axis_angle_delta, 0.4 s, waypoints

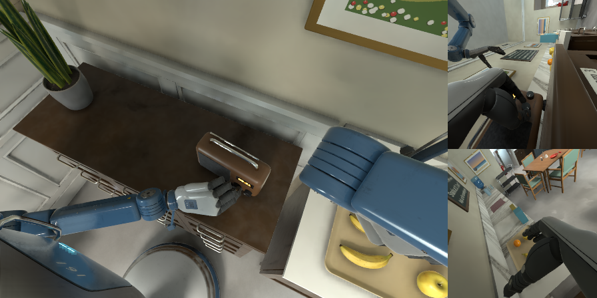R 531 -511 1383, 75 -41 -52, -63 -70 -34, 136, tips 21 -16 175, 30 148 177, 6 149 178, -18 150 173, -40 147 146. L 507 -154 1013, 82 -44 -36, 16 79 -60, 7, tips 22 -45 176, 22 -85 178, 9 -61 102, -14 -57 90, -30 -56 81. Camera 258 -222 1795, 42 18 -89, 42 -91 1

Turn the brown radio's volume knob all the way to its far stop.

right position: 0.1 0.1 0.0; rotation: -0.72 -0.44 0.54 0.1
left position: 0.0 -0.2 0.0; rotation: 0.99 -0.13 -0.01 20.9; gripper: 0.0; thumb: 0.2 -2.3 -0.7; index: 0.4 2.4 -0.9; middle: 0.0 0.0 -0.7; ring: 0.0 -0.1 -0.6; little: 0.0 -0.2 -0.5
